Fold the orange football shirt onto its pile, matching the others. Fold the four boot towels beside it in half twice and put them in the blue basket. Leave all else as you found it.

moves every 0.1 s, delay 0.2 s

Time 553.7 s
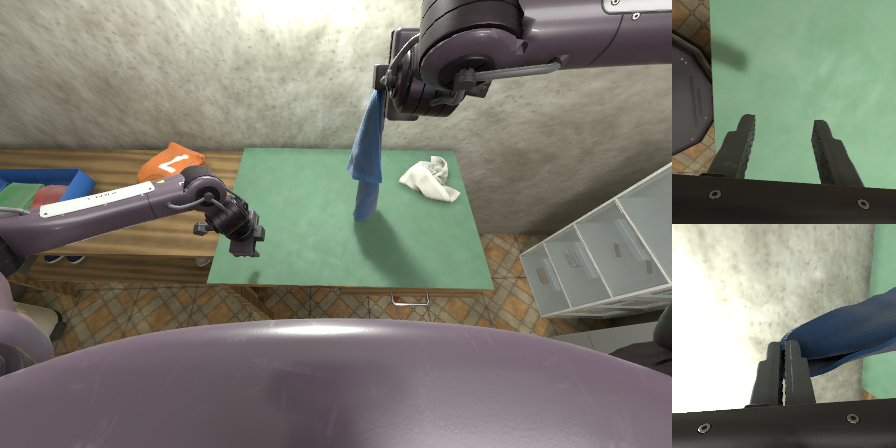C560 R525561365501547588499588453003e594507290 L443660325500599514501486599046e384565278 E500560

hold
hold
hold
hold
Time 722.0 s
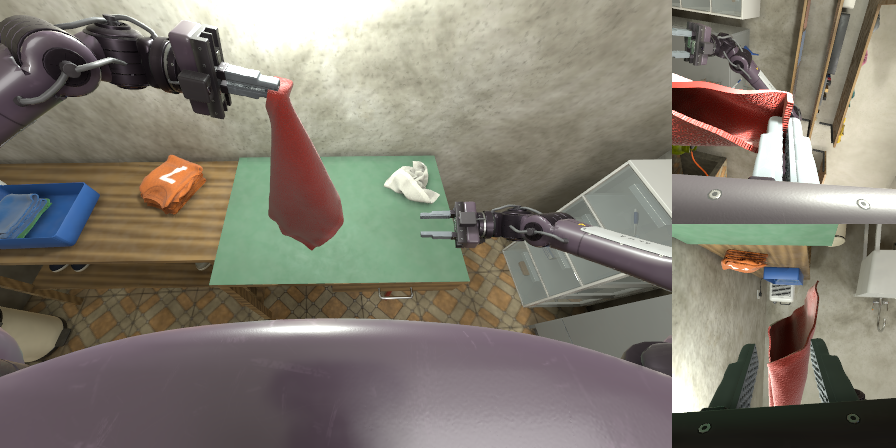C560 R556641332404526514490514401043e624564261 L478553340598517492517402505003e376548270 E500560

hold
hold
R495498501500500501504
R489497503499499502500
R485497504499499502500
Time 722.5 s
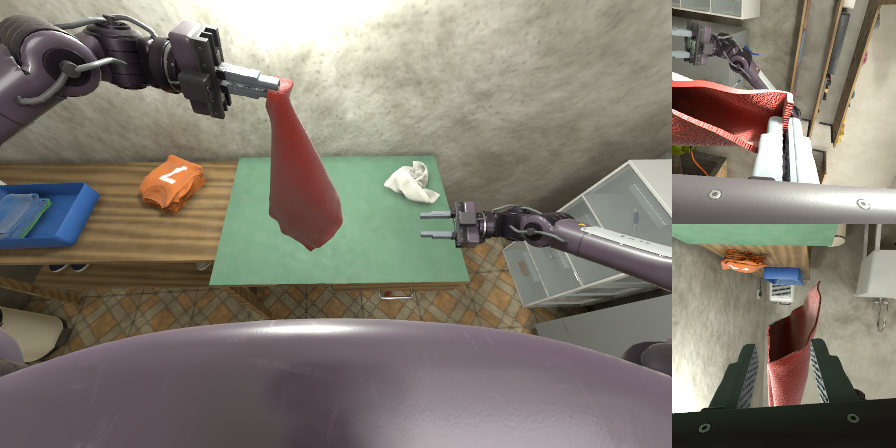C560 R554641333404525513490513401043e623565261 L478553340598517492517402505003e376548270 E500560

R483497506499499502500
R482496506498499502500
R481496507498499503500
R480496507499499503500
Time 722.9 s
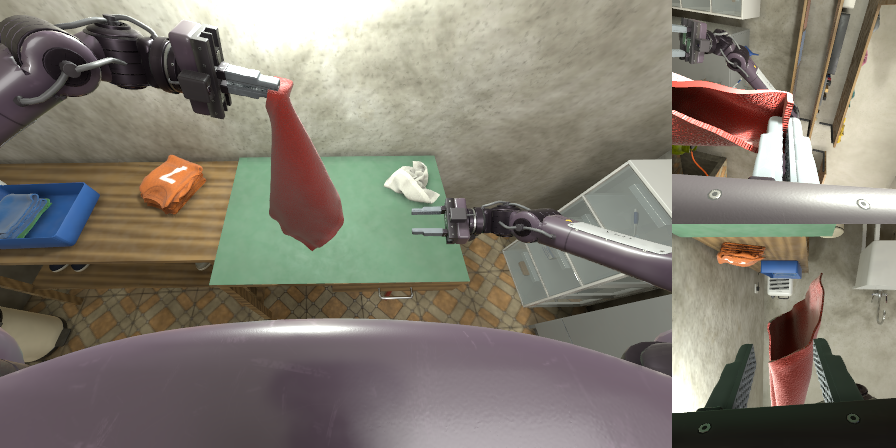C560 R548640335403522511491511401047e621567264 L478553340598517492517402505003e376548270 E500560

R478495507499498503500
R478495508498498503500
R478495509498499504500
R477495508498499504500
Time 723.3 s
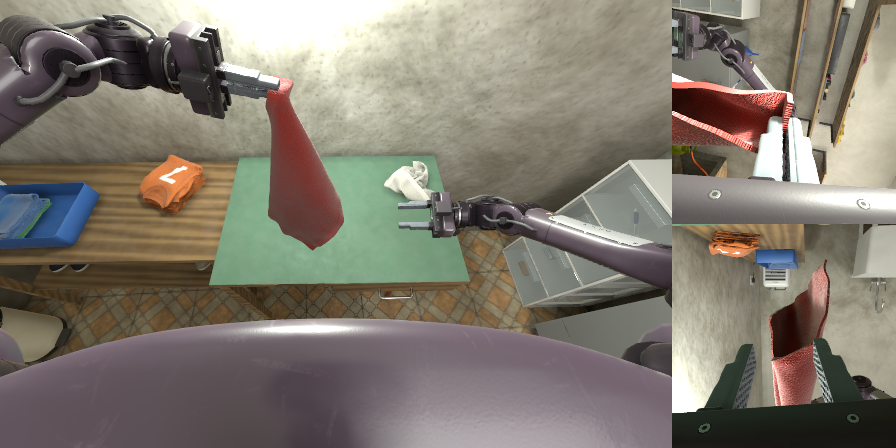C560 R539638339402518508493508401047e618571269 L478553340598517492517402505003e376548270 E500560

R477495508498499503500
R478495508498498503500
R479495508499498503500
R480496508499499503500
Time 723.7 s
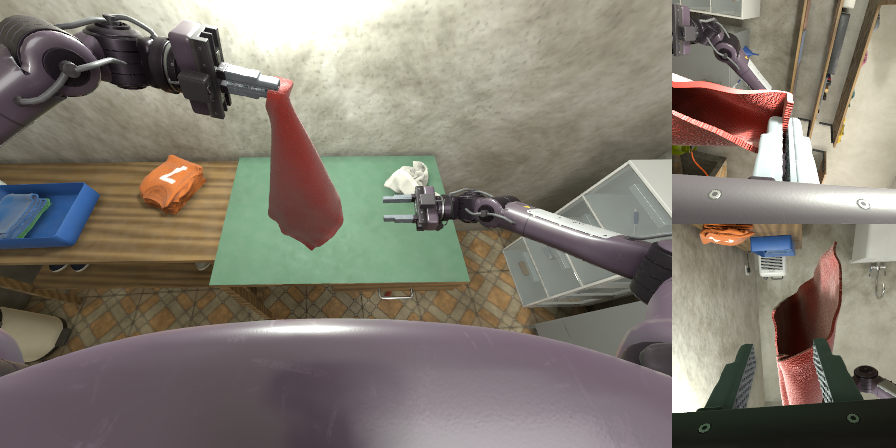C560 R528636344401512505495504400047e613575274 L478553340598517492517402505003e376548269 E500560

R481496507498499503500
R482496505498499503500
R484496505499499503500
R486497504499499502500
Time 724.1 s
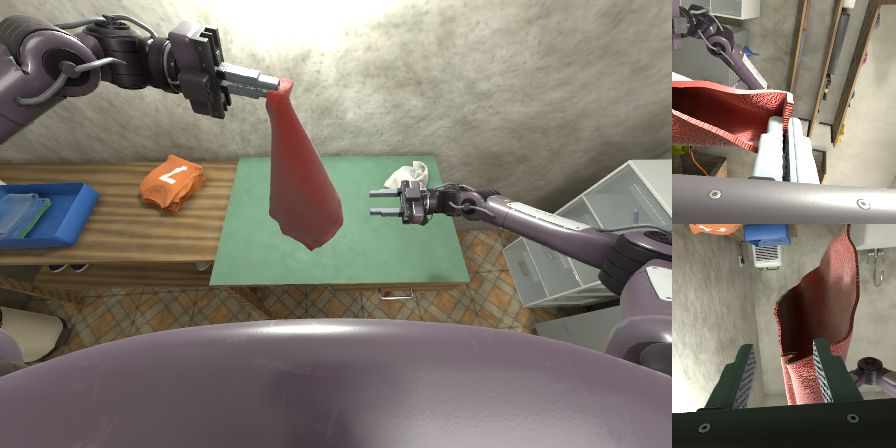C560 R520635347400508503497501400047e608579278 L478553340598517492517402505003e376548269 E500560

R489497504499499502500
R494498502
hold
hold
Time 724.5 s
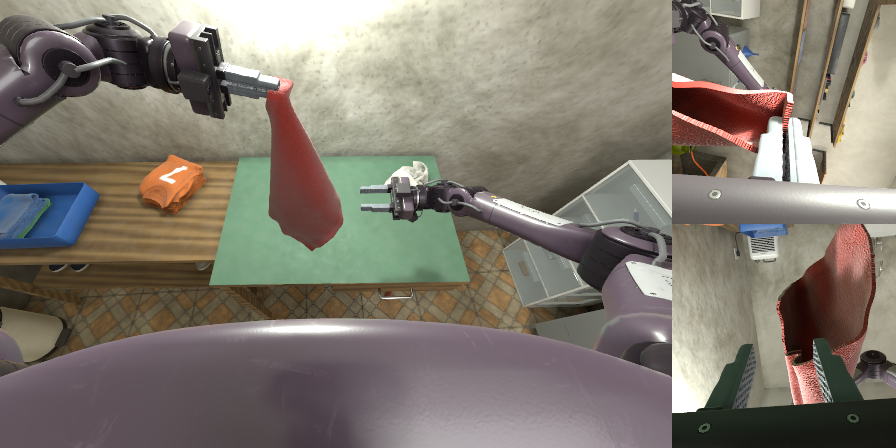C560 R515634349400505502498500400047e604581280 L478553340598517492517402505003e376548269 E500560

R501499498
R500499499
R496500500
R492500501500499501500
R489500501500499502500
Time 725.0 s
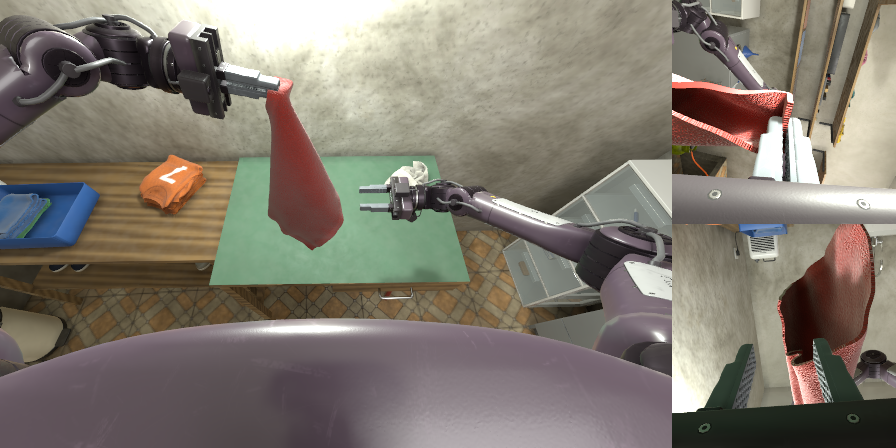C560 R515634349400505502498500400047e604581281 L478553340598517492517402505003e376548269 E500560

R487500501500498502500
R486500501500498502500
R484500501500498502500
R483500501500498502500
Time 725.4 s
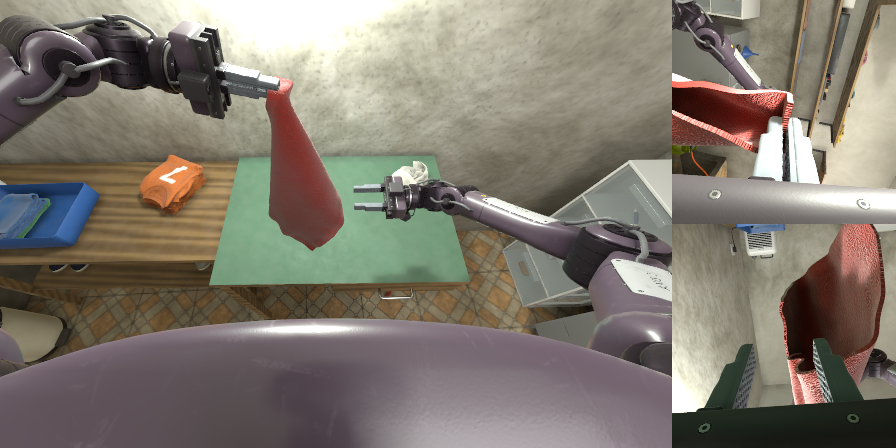C560 R509635350400502499501500400047e599583284 L478553340598517492517402505003e376548269 E500560

R483500501500498503500
R482500500500498503500
R481499500500498503500
R481499500500497503500
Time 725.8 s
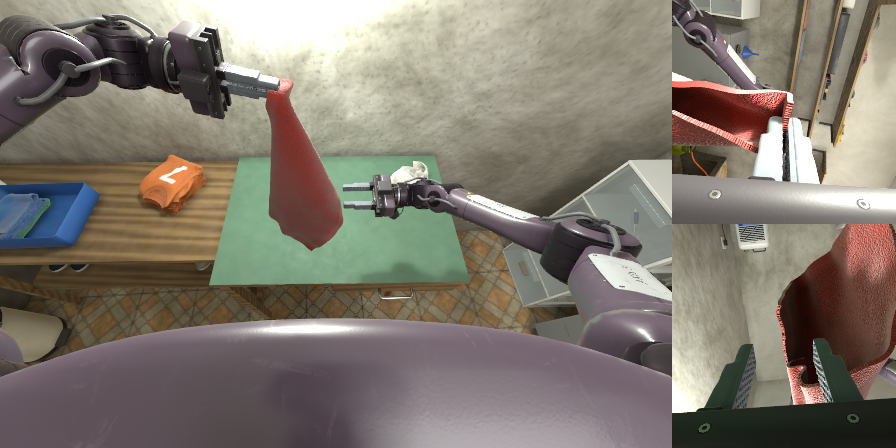C560 R502635351400498496504500400047e592586287 L478553340598517492517402505003e376548269 E500560

R481499499500497503500
R481499498
R481498498500499501500
R482498498
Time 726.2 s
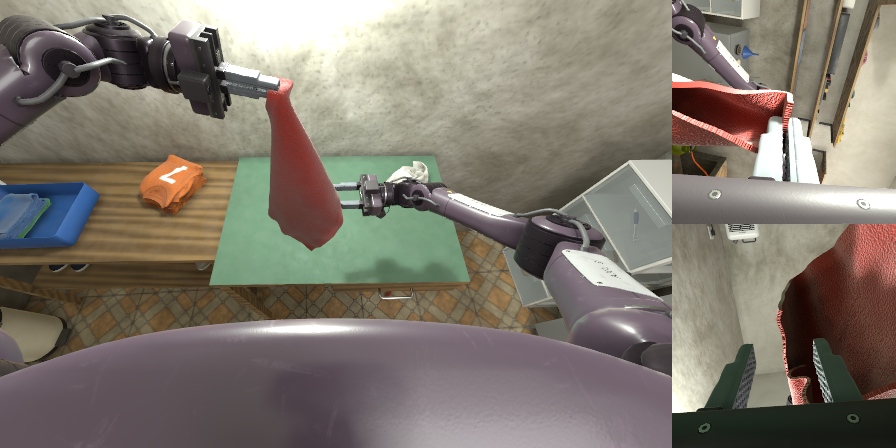C560 R492635351400494492508500400047e585588290 L478553340598517492517402505003e376548269 E500560

R482498498
R483499498
R483498497
R484498497
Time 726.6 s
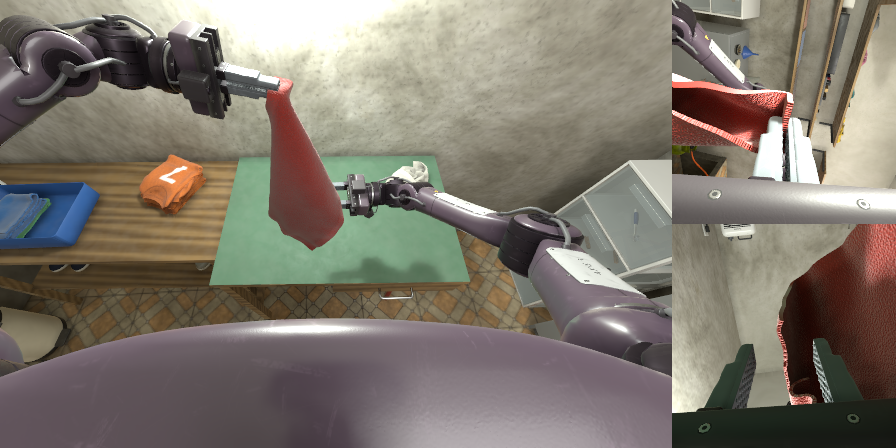C560 R485635351401493491509500400047e580589291 L478553340598517492517402505003e376548269 E500560

R485498497
R486498497
R487497497
R489497497
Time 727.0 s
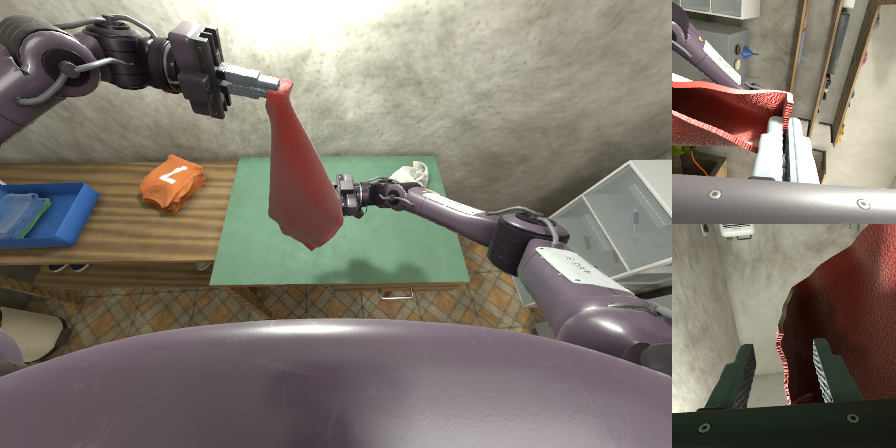C560 R477635350401494492509500400047e576590292 L478553340598517492517402505003e376548269 E500560

R492497498
R496498498
hold
hold
